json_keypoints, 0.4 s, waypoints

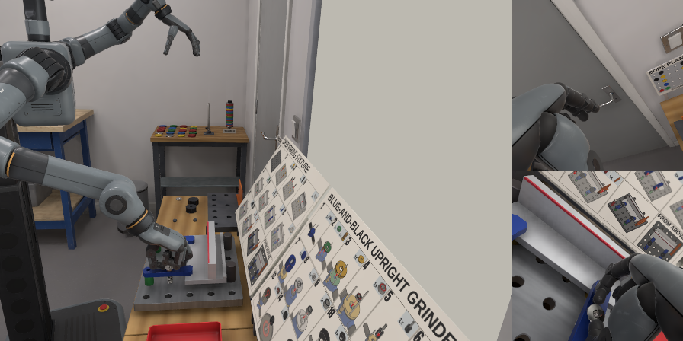R 310 -623 890, 0 0 -100, 95 -30 0, 9, tips 17 28 108, 25 62 109, 6 45 65, -13 42 58. L 512 33 1384, 0 0 -100, -100 0 0, 96, tips 17 13 122, 29 -106 123, 6 -107 125, -18 -107 121. Base. Camera 159 -1385 1412, 41 85 -32, 91 -42 4
{"right": {"points": [310.1, -622.7, 1010.4, 295.6, -618.2, 890.5, 323.4, -627.1, 890.3], "thumb": [17.3, 28.0, 107.7], "index": [25.3, 62.2, 109.3], "middle": [5.6, 45.0, 64.9], "ring": [-13.4, 42.0, 58.3]}, "left": {"points": [511.7, 32.6, 1504.2, 453.7, 32.7, 1384.2, 569.7, 32.6, 1384.2], "thumb": [16.9, 12.7, 121.9], "index": [29.1, -106.0, 123.5], "middle": [5.6, -106.9, 124.6], "ring": [-18.0, -107.0, 121.0]}, "base": [0.0, 0.0, 0.000]}

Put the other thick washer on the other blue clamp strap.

{"right": {"points": [315.7, -601.8, 1035.4, 297.1, -596.6, 915.5, 333.3, -607.2, 915.3], "thumb": [17.5, 23.4, 107.6], "index": [26.4, 69.9, 109.2], "middle": [5.6, 45.0, 70.9], "ring": [-13.5, 41.0, 63.3]}, "left": {"points": [511.5, 32.8, 1504.2, 453.7, 32.9, 1384.0, 569.7, 32.8, 1384.3]}}
